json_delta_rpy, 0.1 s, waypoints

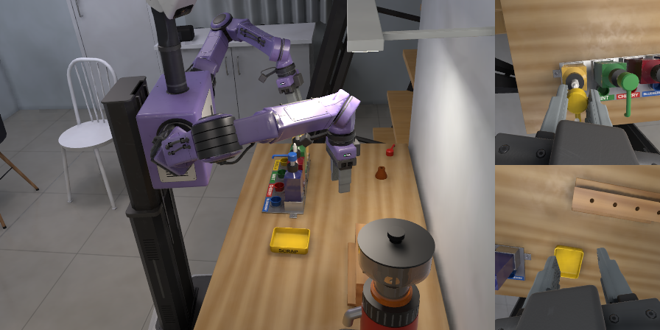R 500 -261 231, 0 0 -100, 20 -98 0, 50. L 408 208 243, 24 -10 -97, -39 -92 0, 26. Base. Camera 370 -1279 905, -9 86 -51, 99 5 -10

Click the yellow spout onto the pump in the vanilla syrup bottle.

{"right": {"position": {"x": -0.6, "y": 0.0, "z": 0.1}, "rotation": {"roll": -0.2, "pitch": -0.2, "yaw": -0.3}}, "left": {"position": {"x": 5.0, "y": 0.2, "z": -20.0}, "grip": 0.00}, "base": {"forward": 0.2, "left": 0.0, "turn_left": 0.0}}
